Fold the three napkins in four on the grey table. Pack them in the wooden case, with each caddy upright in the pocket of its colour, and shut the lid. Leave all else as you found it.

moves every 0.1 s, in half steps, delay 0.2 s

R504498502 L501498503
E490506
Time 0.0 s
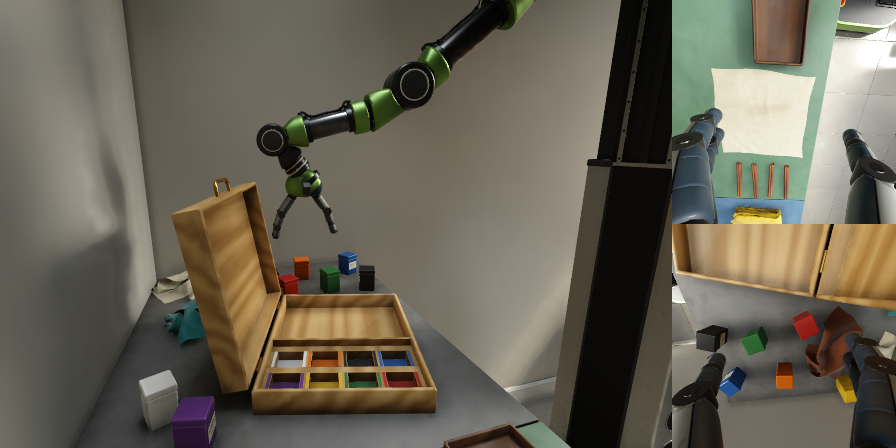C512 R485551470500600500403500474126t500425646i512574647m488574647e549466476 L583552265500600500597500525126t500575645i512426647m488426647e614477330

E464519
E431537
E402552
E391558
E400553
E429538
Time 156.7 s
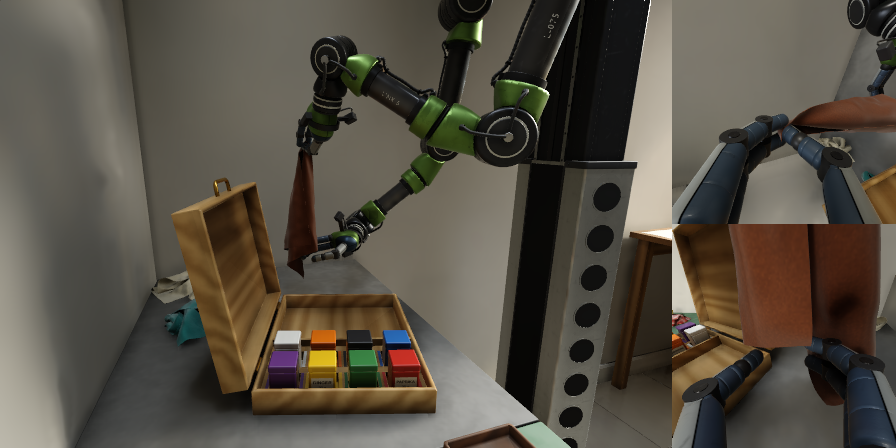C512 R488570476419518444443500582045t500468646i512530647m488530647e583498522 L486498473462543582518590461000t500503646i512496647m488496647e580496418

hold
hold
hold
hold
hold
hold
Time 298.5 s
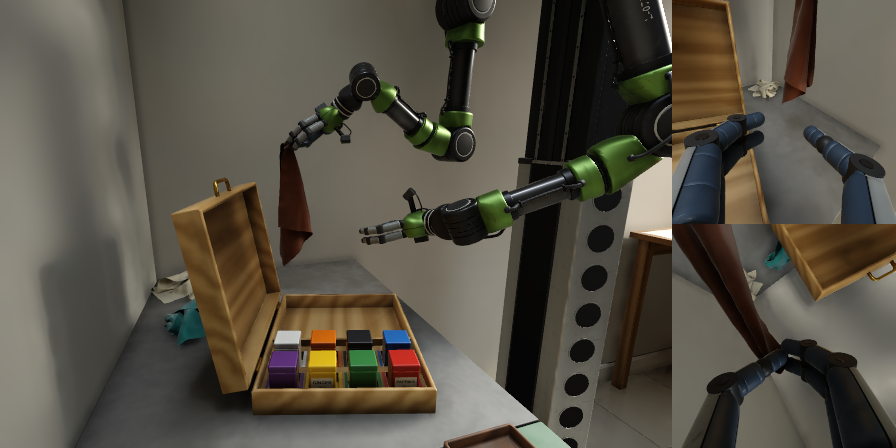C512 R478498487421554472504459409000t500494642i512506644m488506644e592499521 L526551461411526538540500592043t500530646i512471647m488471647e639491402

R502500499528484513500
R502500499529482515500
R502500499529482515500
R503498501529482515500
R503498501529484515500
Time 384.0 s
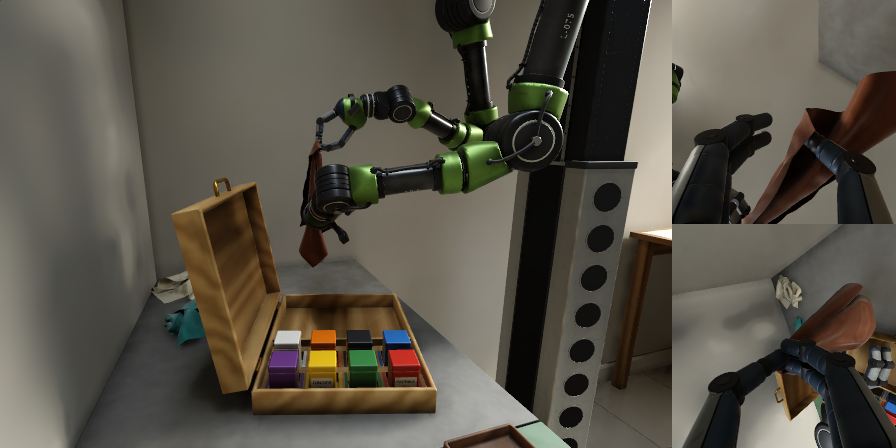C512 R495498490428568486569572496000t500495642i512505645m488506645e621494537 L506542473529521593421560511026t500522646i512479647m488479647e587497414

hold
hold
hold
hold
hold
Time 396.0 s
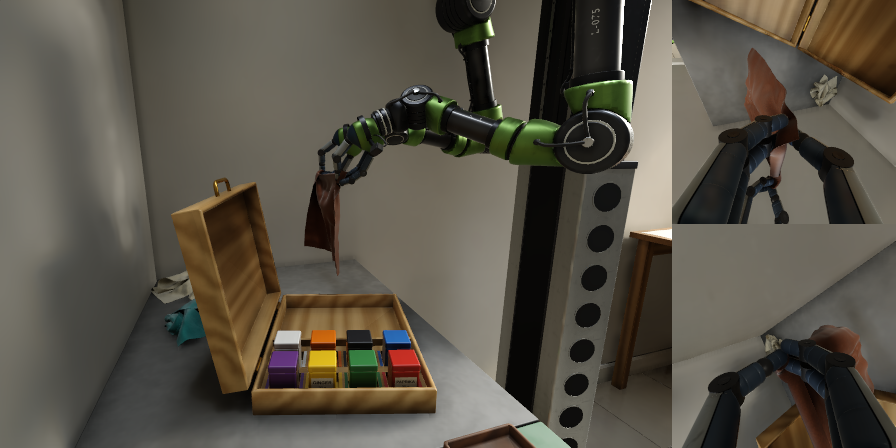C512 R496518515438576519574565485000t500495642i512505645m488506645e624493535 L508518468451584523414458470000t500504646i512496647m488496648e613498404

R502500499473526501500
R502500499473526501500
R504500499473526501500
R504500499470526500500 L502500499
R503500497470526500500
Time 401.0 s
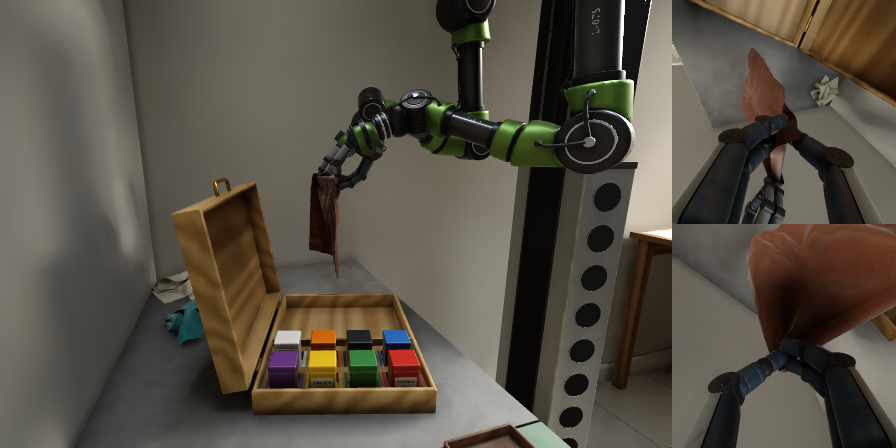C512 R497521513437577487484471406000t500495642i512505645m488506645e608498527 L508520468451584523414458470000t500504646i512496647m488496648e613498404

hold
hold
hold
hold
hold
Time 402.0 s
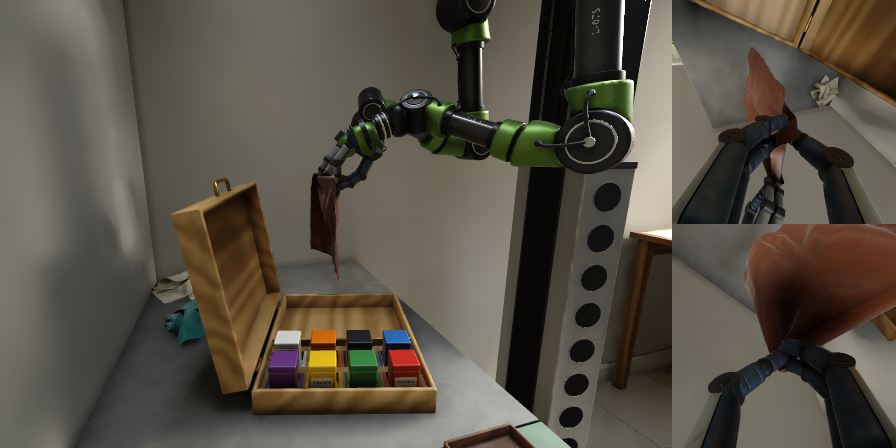C512 R497521513437577487484471406000t500495642i512505645m488506645e608498527 L508520468451584523414458470000t500504645i512496647m488496648e613498404

hold
hold
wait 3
R494500500504496501500 L493500498498500501500
R480500499511490500500 L482502498494498502500
R463502498519484500500 L464504500491496503500
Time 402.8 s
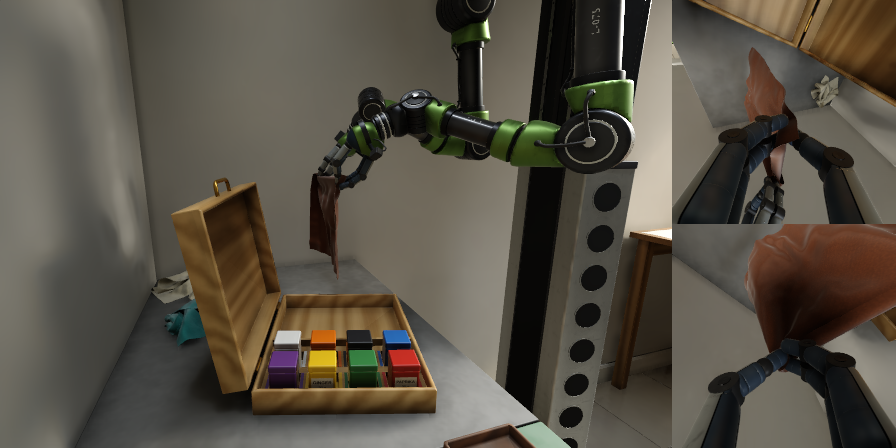C512 R497521513437577487484471406000t500495642i512505645m488506645e608498527 L508520468451584523414458470000t500504646i512496647m488496648e613498404

R448504497525478498500 L451504499489494504500
R439506496529476498500 L440508498487494505500
R433508496531474497500 L435508498487494507500
R432510494533472497500 L433510496486494507500
R432510493531472497500 L432512494486492507500
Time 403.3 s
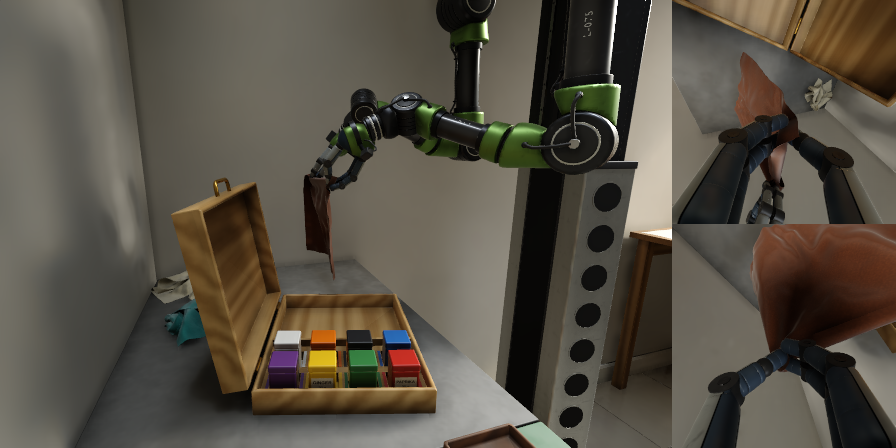C512 R490521513439579489494482402000t500495642i512505645m488506645e602499525 L501521468449584517416455470000t500504645i512496647m488496648e609499408

R429512491529474498500 L430512493487494507500
R427512492525478499500 L428514494489494506500
R425516491519484500500 L425514491
R424516489511492500500 L425518491
R422520490 L423520487498498501500
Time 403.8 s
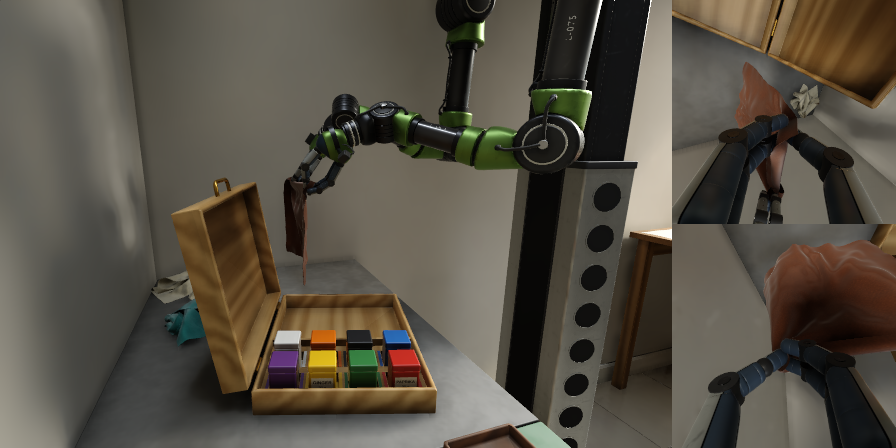C512 R476524512443582495512502401000t500495642i512505645m488506645e590499521 L487524467445583508419449471000t500504645i512496647m488496648e600499416

R424520489 L426520488
R435518491 L435518489
R449514493 L450514490
R469508496 L468508494
R486502496
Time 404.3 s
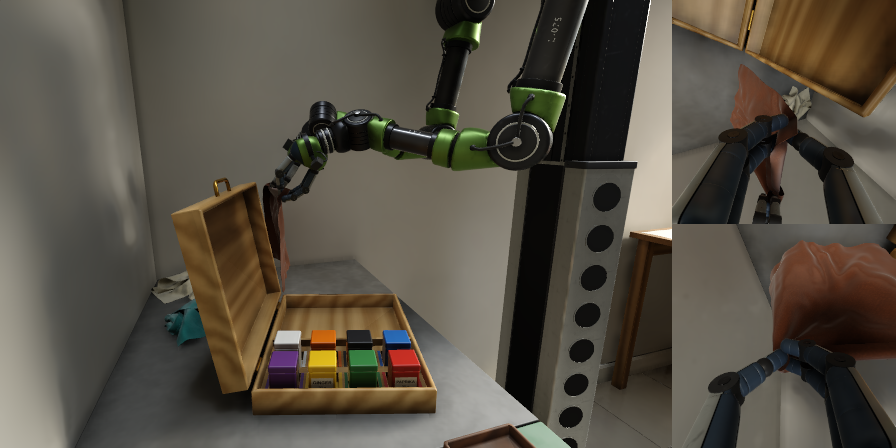C512 R460528510443582497515506401000t500495642i512505645m488506645e577497518 L472528465444583505420448471000t500504645i512496647m488496648e590497421

hold
hold
hold
hold
hold
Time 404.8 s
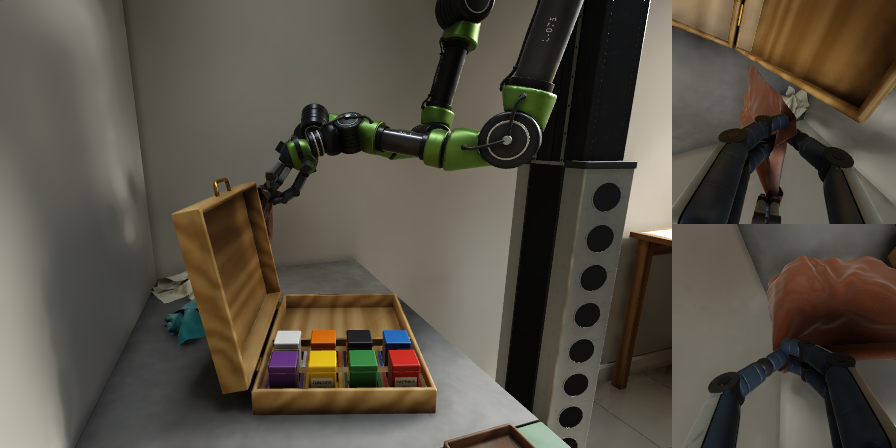C512 R456529510443582497515506401000t500495642i512505645m488506645e574496517 L468529465444583505420448471000t500504645i512496647m488496648e587497422

hold
hold
hold
hold
hold
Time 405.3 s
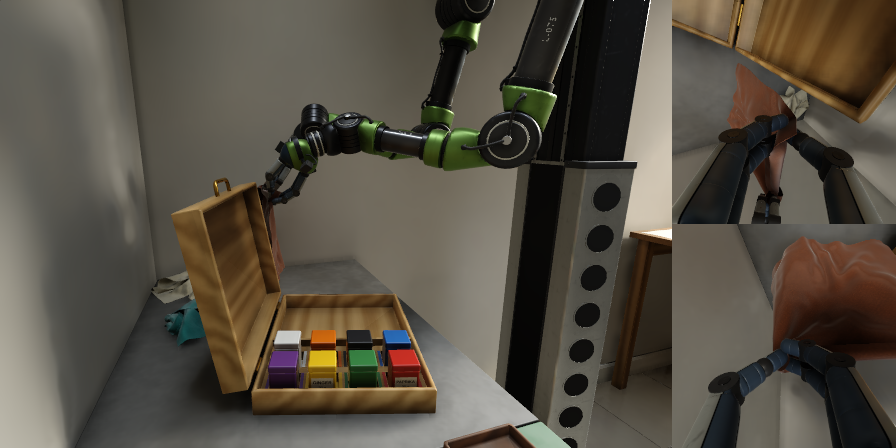C512 R456529510443582497515506401000t500495642i512505645m488506645e574496517 L468529465444583505420448470000t500504645i512496647m488496648e587497422

hold
hold
hold
hold
R502498499
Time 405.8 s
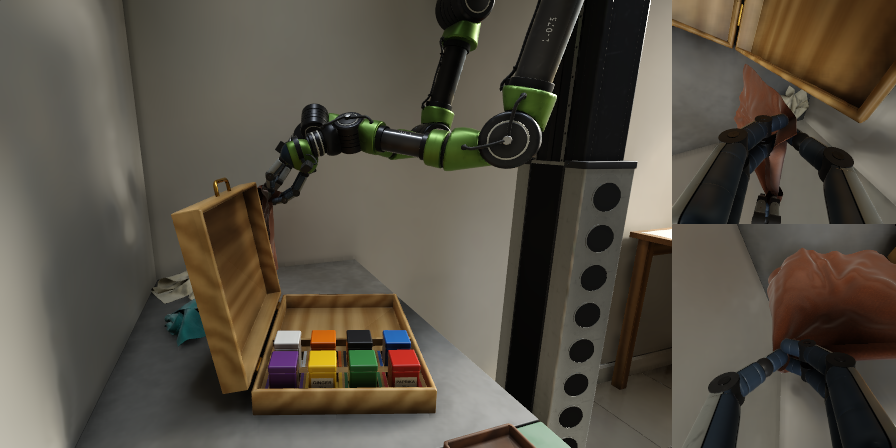C512 R456529510443582497515506401000t500495642i512505645m488506645e574496517 L468529465444583505420448470000t500504645i512496647m488496648e587497422

hold
hold
hold
hold
hold
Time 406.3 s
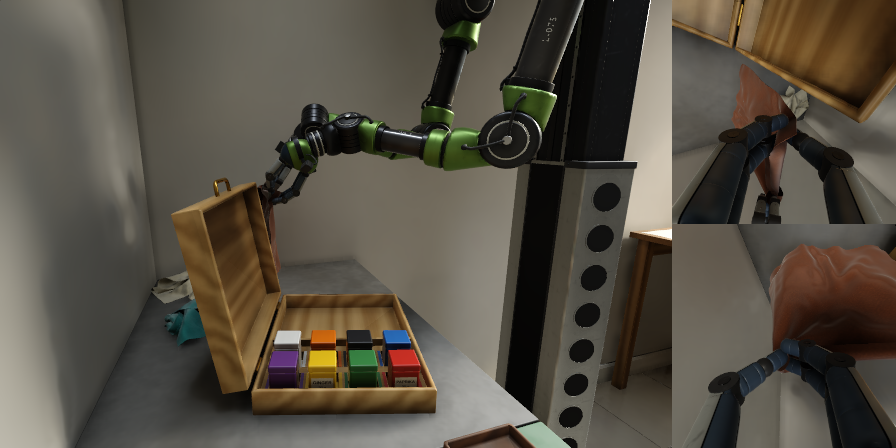C512 R456529510443582497515506401000t500495642i512505645m488506645e574496517 L468529465444583505420448470000t500504645i512496647m488496648e587497422

hold
hold
hold
R509506501 L509506501
R516516503 L516516503
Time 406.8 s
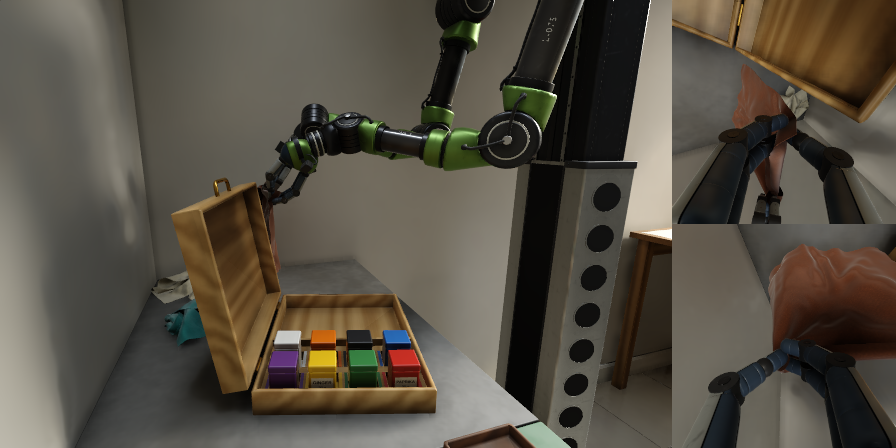C512 R456529510443582497515506401000t500495642i512505645m488506645e574496517 L468529465444583505420448470000t500504645i512496647m488496648e587497422

R525528506 L527530505
R535538509 L536538506
R540544511 L543546508
R545546512 L545546507
R545548512 L546548509
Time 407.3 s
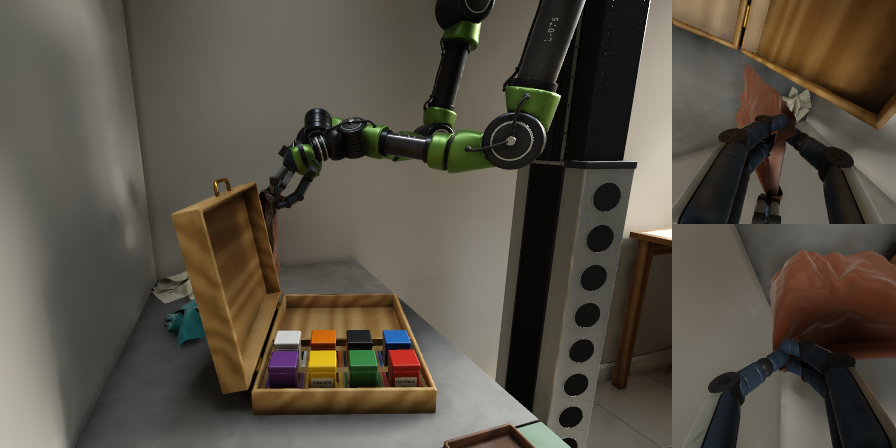C512 R459533510443582497515506401000t500495642i512505645m488506645e577497518 L471533466444583505420448470000t500504645i512496647m488496648e589497422

R546548509 L545548507
R546548509 L546548509
R548548508t500509496 L547548507
R548546508 L548546508
R550546508 L550546508
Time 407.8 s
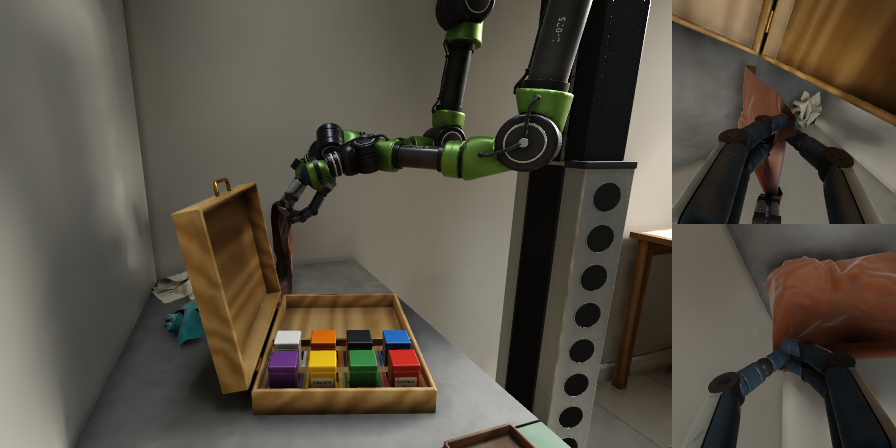C512 R467542512443582497515506401000t500495642i512505645m488506645e585498520 L479542467444583505420448470000t500504645i512496647m488496648e595498419

R550546508 L550546508
R550546508m500491496 L550546508
R550546508 L549546506
R550544508 L549546506
R550544508 L549546506
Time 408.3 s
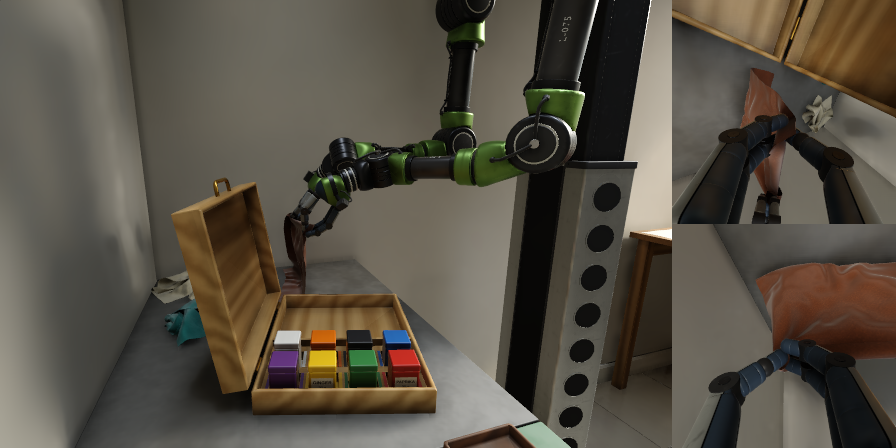C512 R476552514443582497515506401000t500495642i512505645m488506645e594499522 L488551469444583505420448470000t500504645i512496647m488496648e599499417

R551544507 L550546508
R549544506 L551546505
R551546507 L551544507
R550546508 L550544508
R550546508 L550546508
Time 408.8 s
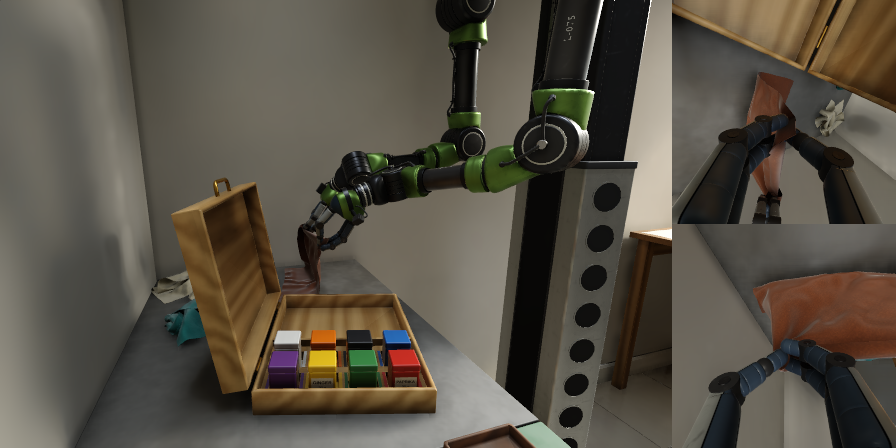C512 R486560515443582497515506401000t500495642i512505645m488506645e601499525 L498561470444583505420448470000t500504645i512496647m488496648e602499414

R549544506 L549546506
R550544508 L551546505
R551544507 L551544505
R551544507 L551544505
R551544507 L551544505
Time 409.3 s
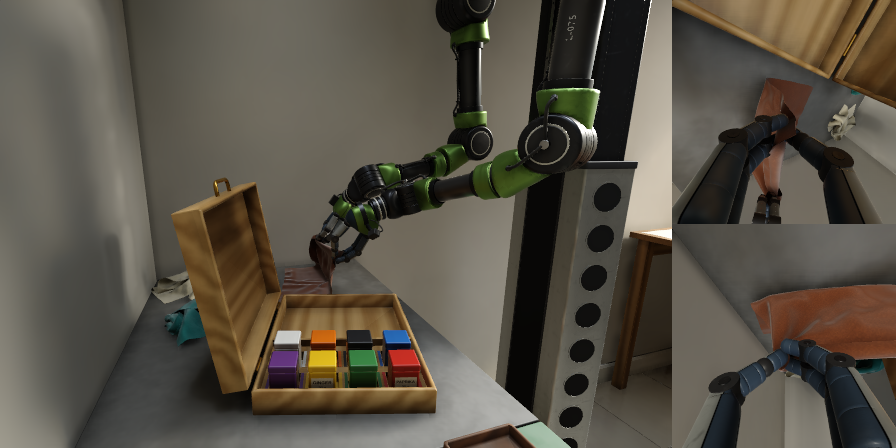C512 R495570517443582497515507401000t500495642i512505645m488506645e607498527 L507570471444583505420448470000t500504645i512496647m488496648e603499413

R551544507 L551544507
R551544507 L551544507
R553542506 L553542506
R553540506 L553542506
R553540506 L553540506
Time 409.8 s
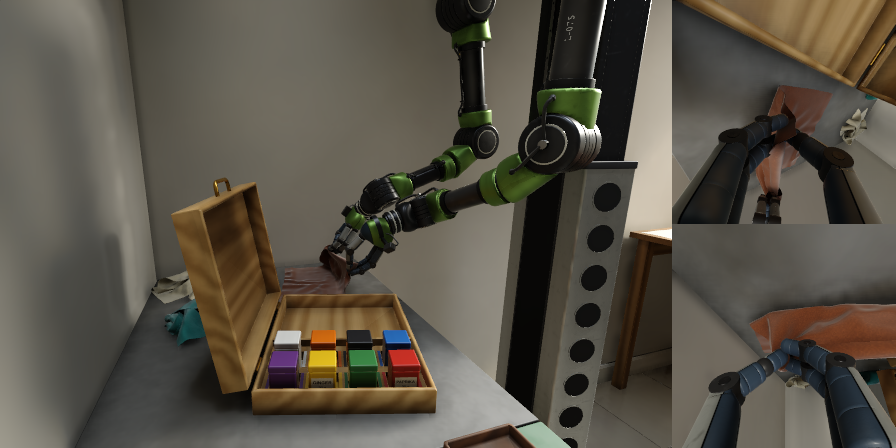C512 R505578518443582497515506401000t500495642i512505645m488506645e612497529 L516578472444582505420447471000t500504645i512496647m488496648e604499413

R554540508 L553540506
R551538507 L553538506
R547534507 L546534505
R538526506 L537526504
R525516504 L524516502
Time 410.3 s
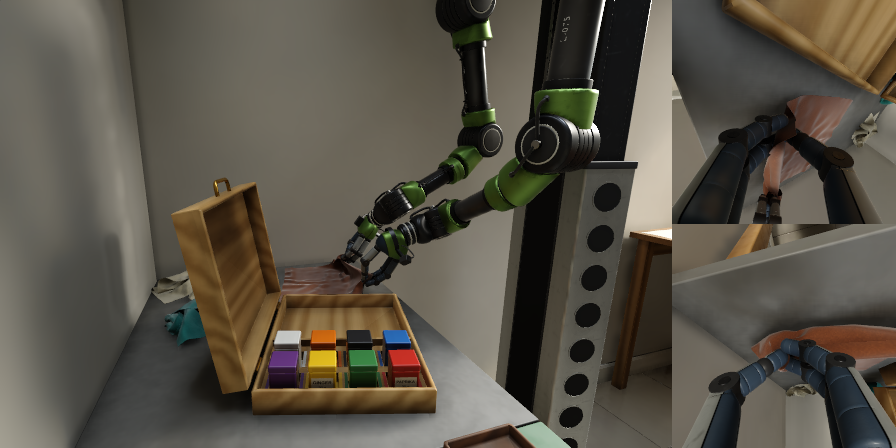C512 R515586519443582497515506401000t500495642i512505645m488506645e617496532 L527586474444582505420447470000t500504645i512496647m488496648e603499414

hold
hold
hold
L502500499
hold
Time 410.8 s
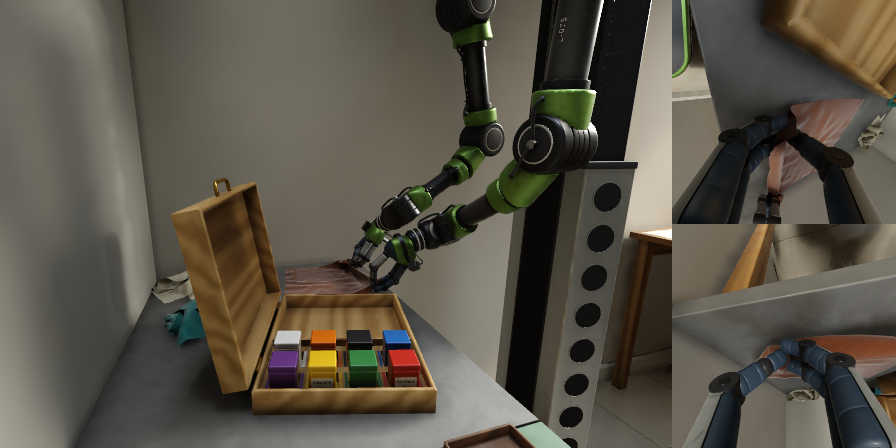C512 R519590520443582497515506401000t500495642i512505645m488506645e618495533 L531590474444583505420448471000t500504645i512496647m488496648e603499415

hold
Rt500505498i500495498m500494498
R502498499t500496501i500503500m500502500
R504496501t500488503i500510502m500509501
R508494504t500490503i500508502m500507501
R513490508t500484502i500515501m500514501
R519486510500498500500t500495501i500505501m500505501
R523482511504492499500t500492500i500508500m500508500
R524482508508484497500t500497500i500504500m500504500
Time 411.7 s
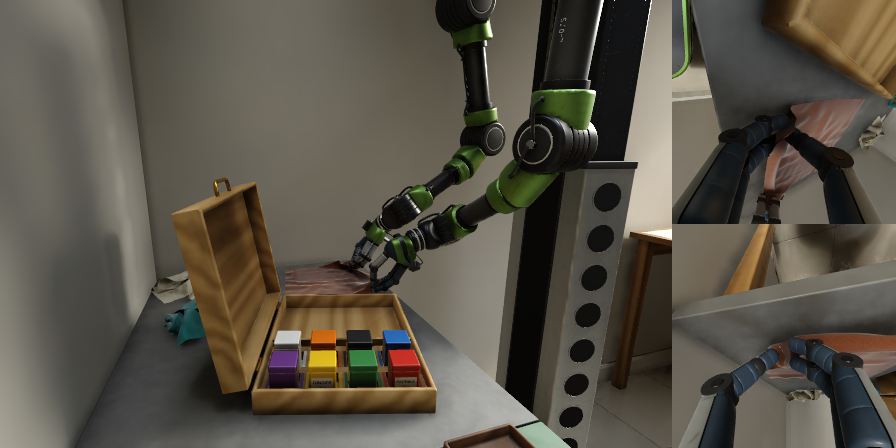C512 R520589521443582497515506401014t500484645i512515647m488515646e619495534 L531590474444583505420448471000t500504645i512496647m488496648e603499415

R524480508511478494500t500496500i500505500m500505500
R524478506513476493500t500497500
R525478506513474493500i500502500
R525476504513474493500t500498500i500502500m500502500
R527476503513474493500
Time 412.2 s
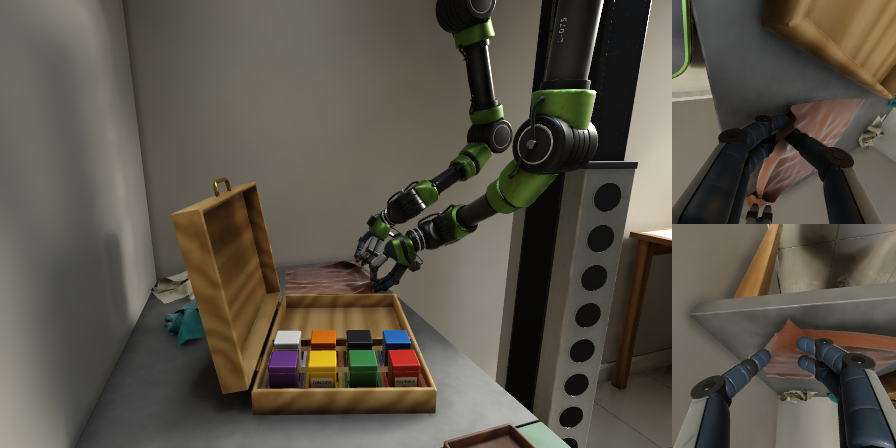C512 R524586522445583495523510403029t500477646i512522647m488522647e626493535 L531590474444583505420448471000t500504645i512496647m488496648e603499415

R525474504513474493500t500499500
R526474501513474495500m500501500
R524474502513474495500t500499500i500501500
R523478500511478496500
R518480498509482495500
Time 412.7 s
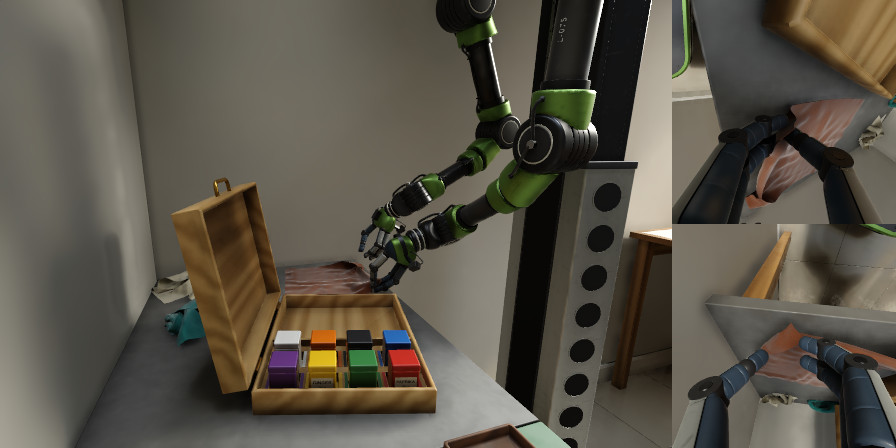C512 R529581523451587493542516411033t500474646i512525647m488525647e632490537 L531590474444583505420448471000t500504645i512496647m488496648e603499415

hold
R506492498
hold
hold
hold
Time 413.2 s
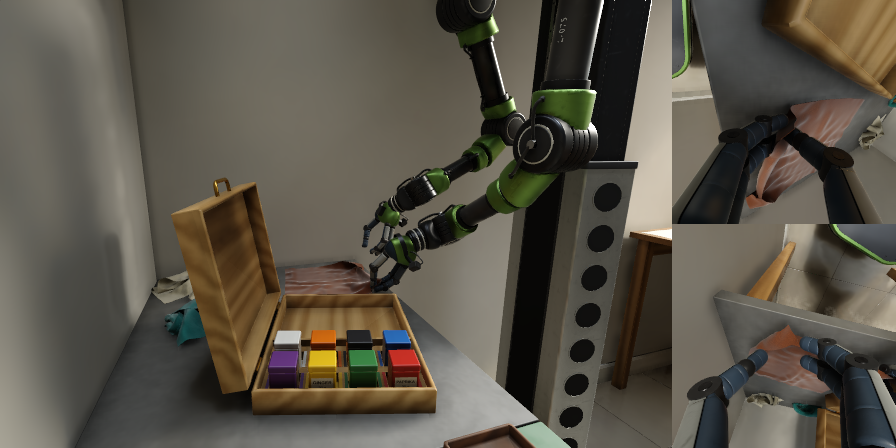C512 R533578523454588492552520417035t500473646i512525647m488525647e637487538 L531590474444583505420448471000t500504645i512496647m488496648e603499415

hold
hold
hold
R499500498
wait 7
R502500499504494499500t500499500i500501500m500502500
R502498499509488495500t500497500i500503500m500504500
R499498498514478491500
R499498498519470487500t500497500i500503500m500503500
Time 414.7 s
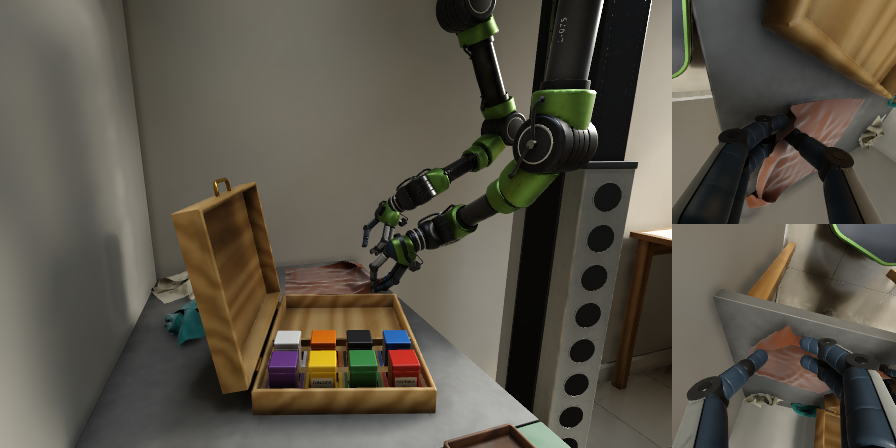C512 R533578523454589492553520418036t500473646i512526647m488526647e637487538 L531590474444583505420448471000t500504645i512496647m488496648e603499415

R497498497522466486500t500497500i500504500m500503500
R499500496524462485500t500497500m500503500
R498500494524462485500t500496500i500504500m500504500
R498500494524462485500
R495500493524462485500t500496500i500504500m500504500
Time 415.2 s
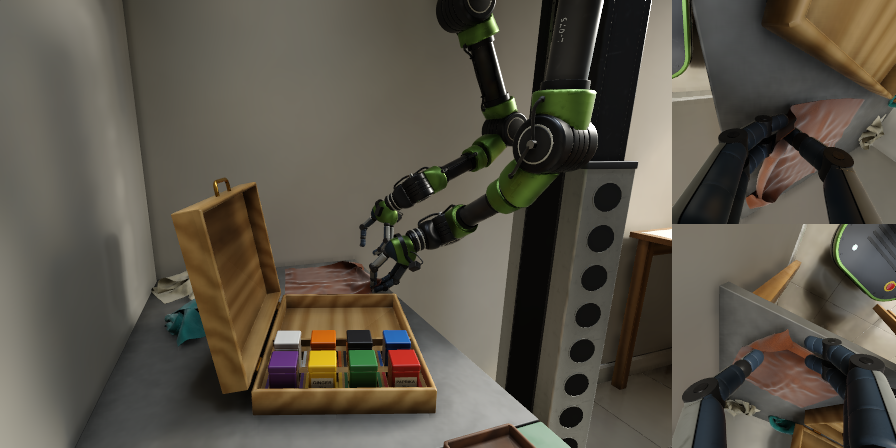C512 R533578523464593496571525434045t500468646i512531647m488531647e637488536 L531590474444583505420448471000t500504645i512496647m488496648e603499415

R495500493526462482500
R495500491526462482500t500495500i500505500m500505500
R497500491524462483500
R496500489524462483500t500495500i500505500m500505500
R496502489524462485500
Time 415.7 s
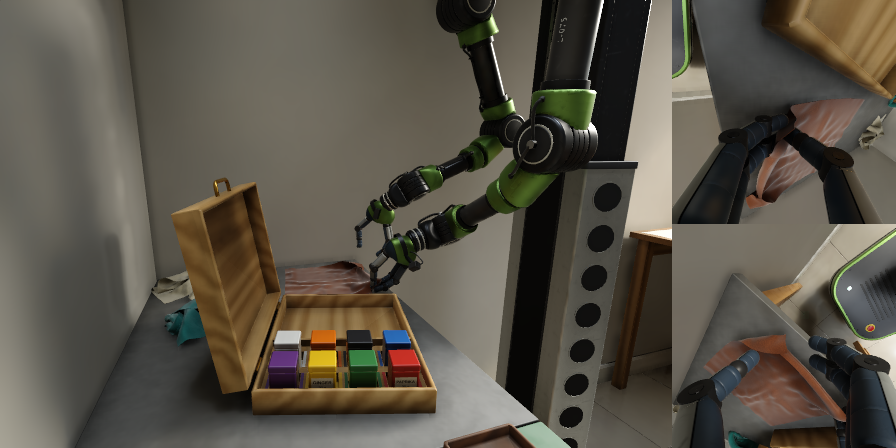C512 R532578522475597504587525458056t500463646i512536647m488536647e635489535 L531590474444583505420448471000t500504645i512496647m488496648e603499415

R493502487524462485500t500496500i500505500m500505500
R493504487524462485500t500496500
R493504487524462483500t500496500i500505500m500505500
R493506487524464483500t500496500
R490514484521468486500t500495500i500505500m500505500
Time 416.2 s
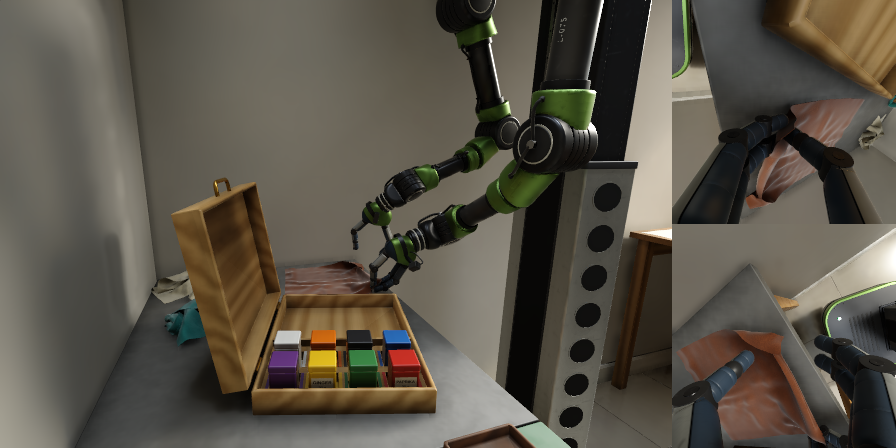C512 R531579520482597514596520483066t500458646i512541647m488541647e631490536 L531590474444583505420448471000t500504645i512496647m488496648e603499415

R488522483517474488500
R488528483512482492500t500497500i500504500m500504500
R486530484m500502500
R492522488
hold
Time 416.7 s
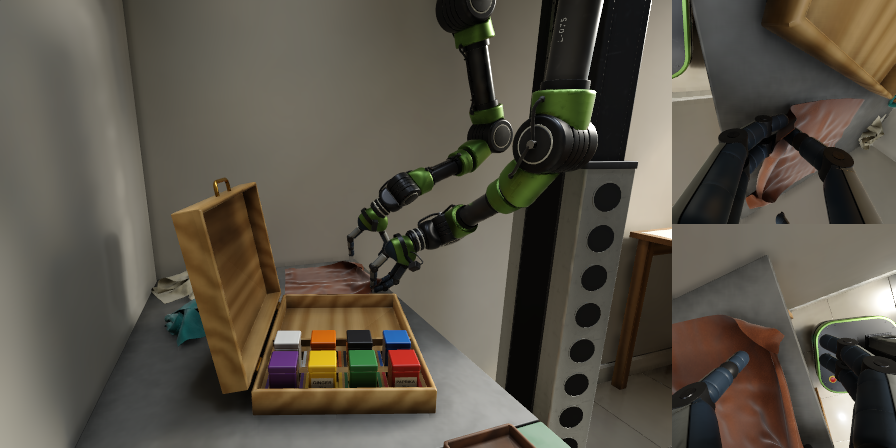C512 R529583518488596524599511506078t500452646i512547647m488547647e625493535 L531590474444583505420448471000t500504645i512496647m488496648e603499415

hold
hold
hold
R500504500
R500510500
R500516500
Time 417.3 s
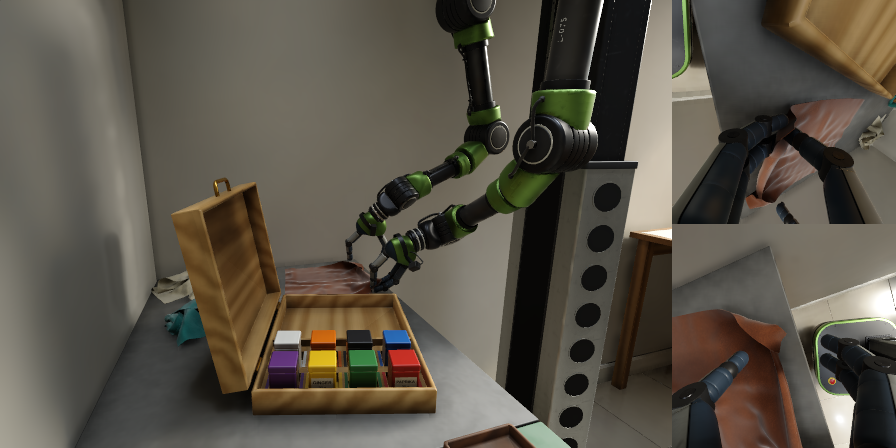C512 R528585516488596525599510507079t500452646i512548647m488548647e622494535 L531590474444583505420448471000t500504645i512496647m488496648e603499415

R500522500
R500526500
R501528502
R501528502
R501528504
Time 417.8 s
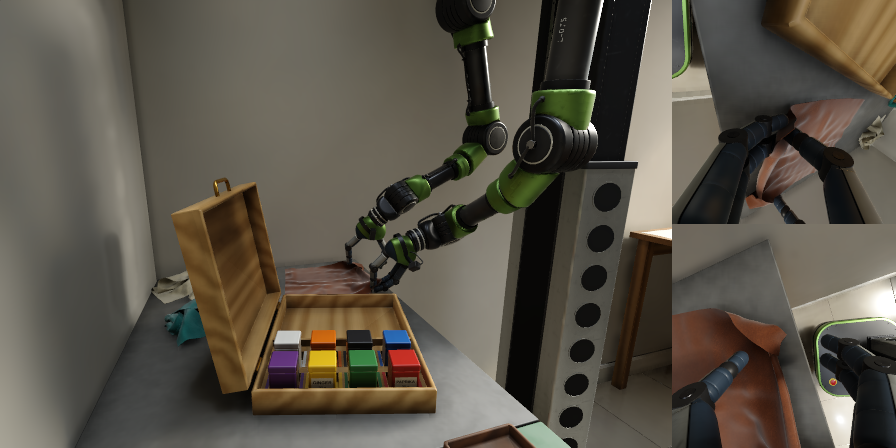C512 R528589517488596525599510507079t500452646i512548647m488548647e621494534 L531590474444583505420448471000t500504645i512496647m488496648e603499415

R505524509
R508520512
R512514517
R516508520
R516500522
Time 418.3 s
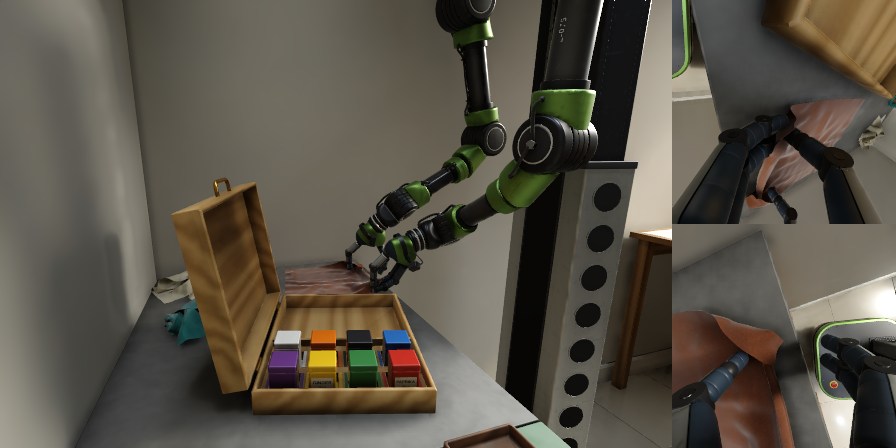C512 R528594518488596524599510507079t500452646i512548647m488548647e619495533 L531590474444583505420448471000t500504645i512496647m488496648e603499415

R517496524
R519494523
R519492523
R516492522
R516492522
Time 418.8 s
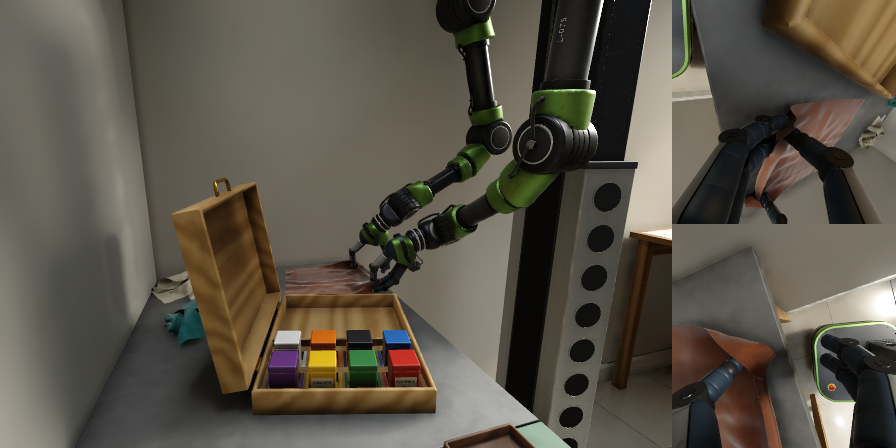C512 R531594522488596524599510507079t500452646i512548647m488548647e623494532 L531590474444583505420448471000t500504645i512496647m488496648e603499415

R516494520
R512494517
hold
hold
hold
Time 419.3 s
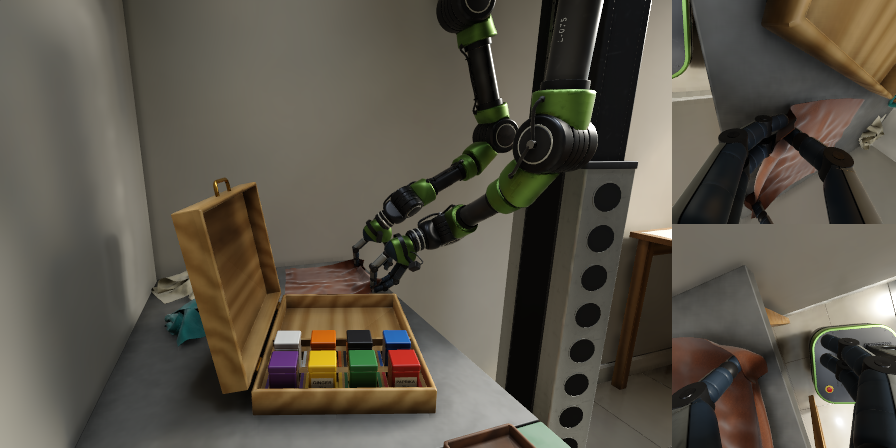C512 R534593526488596524599510507079t500452646i512548647m488548647e627493531 L531590474444583505420448471000t500504645i512496647m488496648e603499415

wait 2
R500498500501500502500t500501500i500498500m500498500
R498500501503500503500t500503500
R496500501506500504500m500497500
R494500502508500506500t500504500i500496500m500495500
R494500502509498507500t500505500i500496500
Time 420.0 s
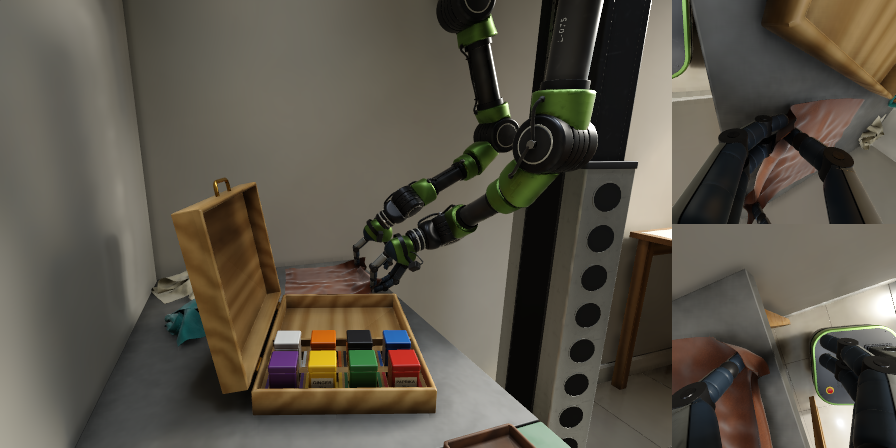C512 R534592527488596525599511507077t500452646i512547647m488547647e628492530 L531590474444583505420448471000t500504645i512496647m488496648e603499415

R492498503509498507500t500508500i500492500m500492500
R492498501506498506500t500501500i500499500m500499500
R490498501t500506499i500495499m500495499
R490498501t500505500i500494500m500495500
R490496501t500509500i500488500m500491500
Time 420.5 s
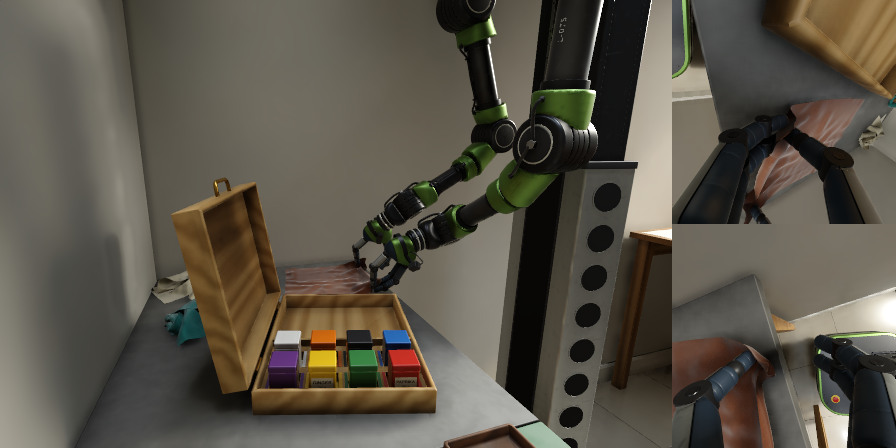C512 R532592528483594530599515509064t500459646i512541647m488540647e627493532 L531590474444583505420448471000t500504645i512496647m488496648e603499415

R490496501t500510500i500488500m500489500
R491496499t500504500i500498500m500497500
R491496499t500503500i500497500m500498500
R491496499t500505500i500495500m500491500
R491496499i500489500m500489500
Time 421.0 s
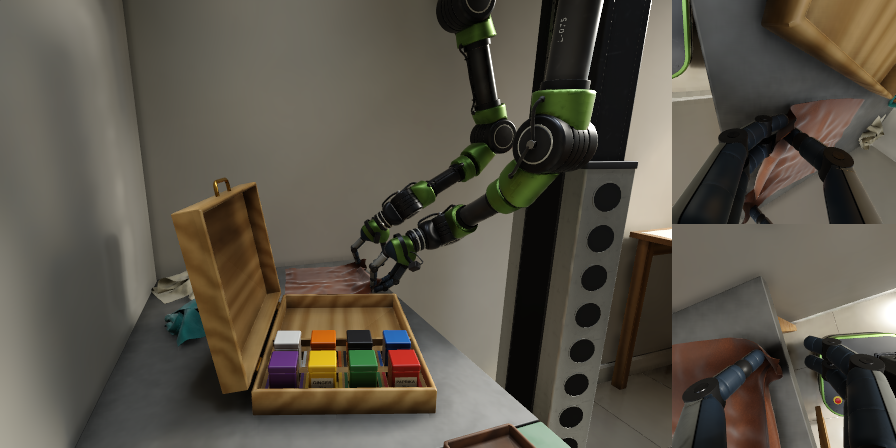C512 R531592528483594530598515509043t500470646i512530647m488530647e626493531 L531590474444583505420448471000t500504645i512496647m488496648e603499415

R489498500t500508500i500487500m500488500
R491498499t500502500i500498500m500499500
R491498499t500508499i500496499m500496499
R491496499t500505500i500494500m500495500
R491496499t500505500i500495500m500495500
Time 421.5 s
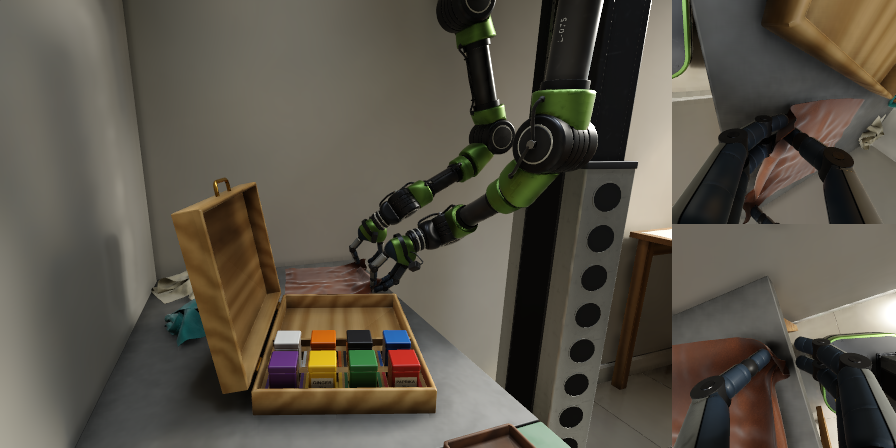C512 R528592528483594530598515509027t500476646i512521647m488521647e624494530 L531590474444583505420448471000t500504645i512496647m488496648e603499415

R491496499t500504500i500495500m500496500
R491498499t500505500i500494500m500495500
R491498499t500505500m500495500
R493498498t500504500i500495500m500495500
Rt500505500i500494500m500495500
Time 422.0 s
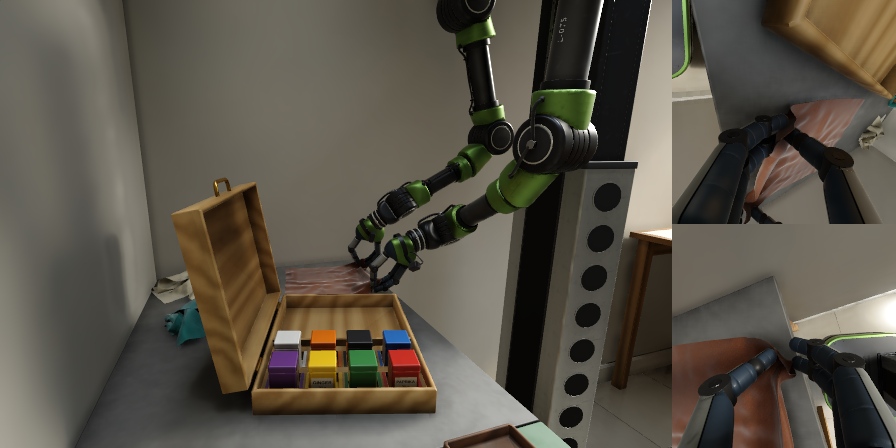C512 R526591528483594530598515509012t500484645i512513647m488514647e623494530 L531590474444583505420448471000t500504645i512496647m488496648e603499415

Rt500505500i500494500m500495500
Rt500505500i500494500m500495500
Rt500505500i500494500m500495500
Rt500505500i500494500m500495500
Rt500505500m500495500
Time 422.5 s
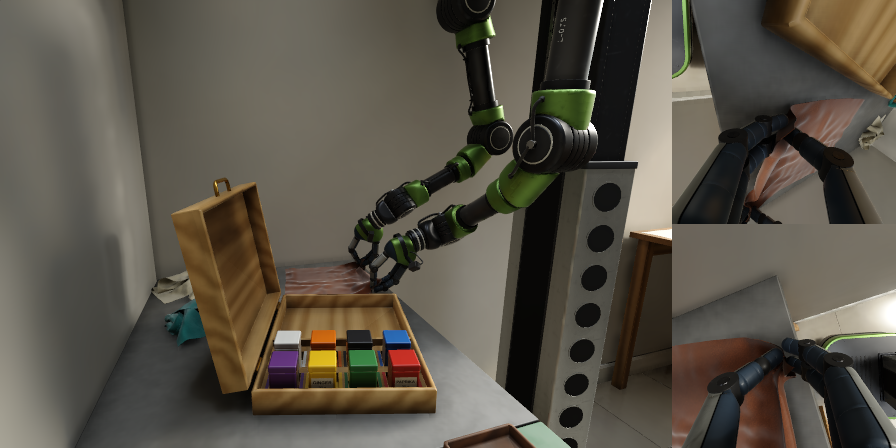C512 R526591528483594530598515509000t500491645i512505647m488507647e623494530 L531590474444583505420448471000t500504645i512496647m488496648e603499415

Rt500506500m500495500
Rt500505498i500494497m500496498
Rt500512494i500488494m500490495
Rt500518490i500484492m500485493
Rt500519490i500483492m500484493
Rm500485493
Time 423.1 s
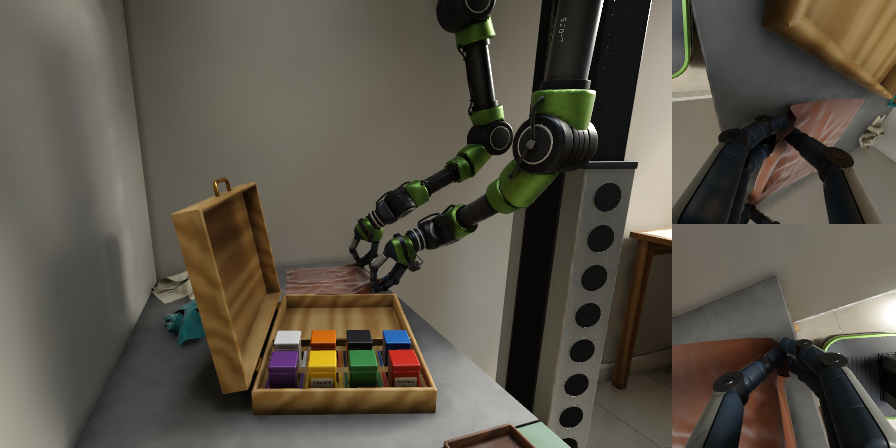C512 R526591528483594530598515509000t500494646i512504648m488504647e623494530 L531590474444583505420448471000t500504645i512496647m488496648e603499415

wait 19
R497488497501502504500 L497490497500502500500
R492476494500502506500 L491478493499504498500
R484458491500504511500 L485460486499508498500
R481444488500506513500 L478446480501510497500
R476432485500508517500 L475436477501512497500
R478426485500508517500 L475430477501512497500
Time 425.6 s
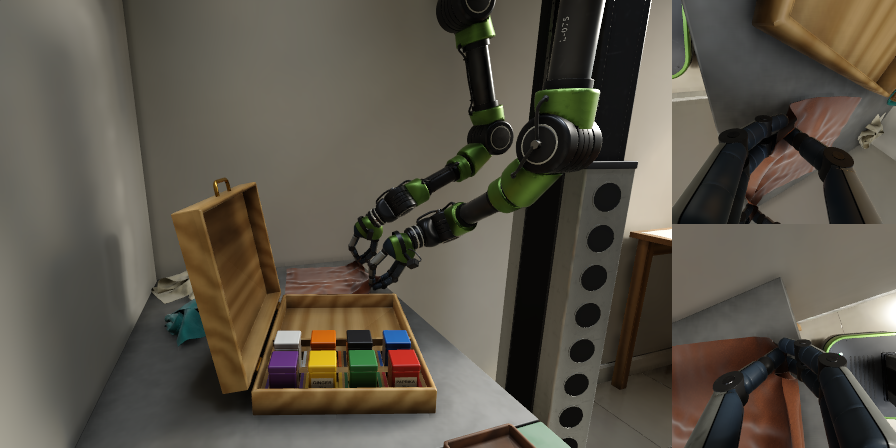C512 R525588527481593531598518508000t500494646i512503648m488503647e623494530 L530587474445583506419448472000t500504645i512496647m488496648e604499412

R481424488500508517500 L480426480501512497500
R484424491500508517500 L483424483501512497500
R490422495500506517500 L489422487501512497500
R495422498500504517500 L494422489501510496500
R500420500501502515500 L497422492
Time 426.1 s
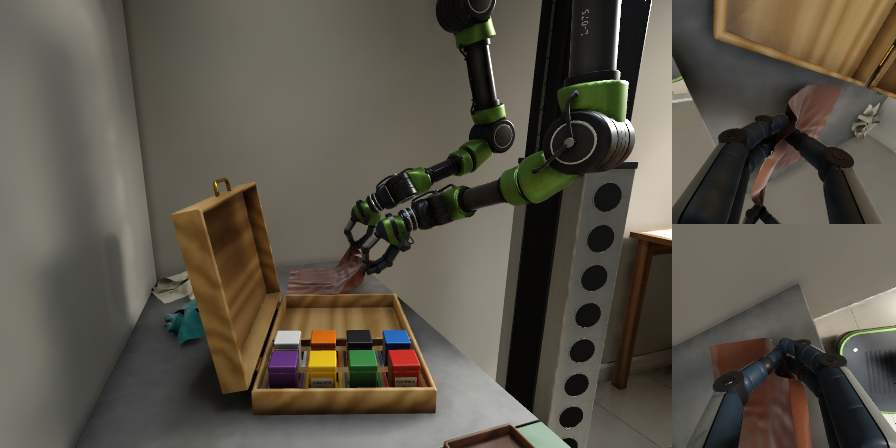C512 R520576525473591532596527503000t500494646i512503648m488503647e626493534 L526576470447584510416450477000t500504645i512496647m488496648e610498402

R500420500501500510500 L500420494501504496500
R501420504501498508500 L501420496501502496500
R499420504501498508500 L501420496
R502422506501498508500 L501420496501500496500
R501422504501498508500 L501420496501500496500
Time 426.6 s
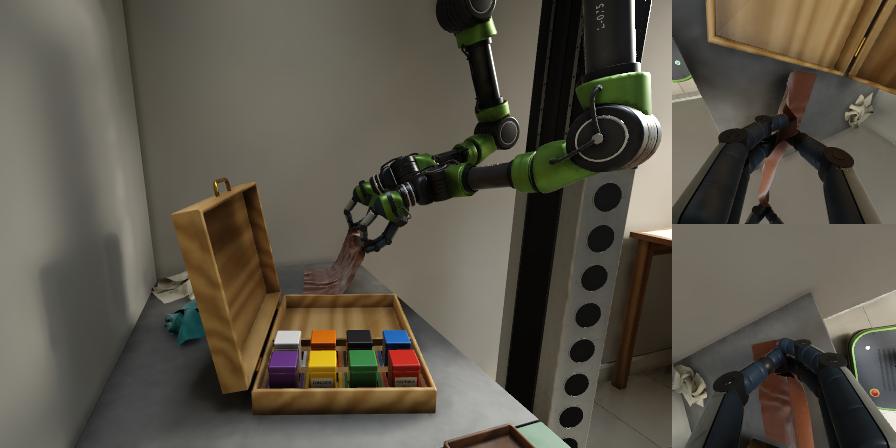C512 R519559525465588532593536501000t500494646i512503648m488503647e631490537 L525559469451586514413454482000t500505646i512496647m488496648e615497396

R501422504501498508500 L501418497500502494500
R503420503503498508500 L501420497
R505420502503498508500 L506420498500502494500
R511422502503498508500 L512422498
R518424504 L519422500501500496500
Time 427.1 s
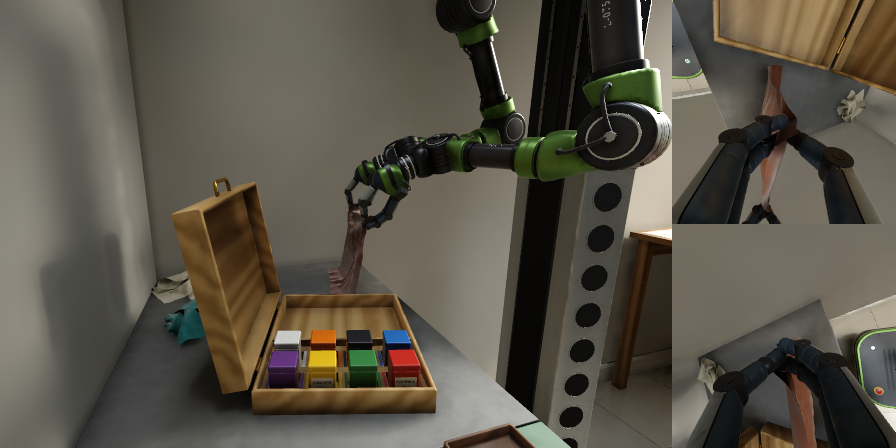C512 R519544525460586532591541503000t500494646i512503648m488503647e636487539 L525544468454588514412457482000t500505646i512496647m488496648e617496394

R525426504500498506500 L524426502501500496500
R527436503 L524436502
R522450503 L522450503501502496500
R515468501501500502500 L515468501
hold
